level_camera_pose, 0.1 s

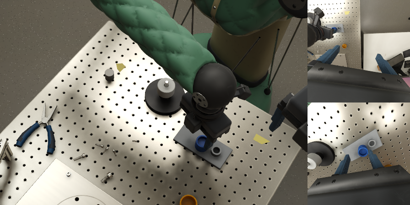R 150 996 482, 0 100 0, 60 0 -80, 55. L 282 735 330, 0 100 0, 64 0 -77, 110. Camera 1929, 4 87 49, 100 -5 0
R538749371500600500560500420055 L571684333500600500564500423110

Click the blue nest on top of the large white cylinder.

R538749369500600500547500412055
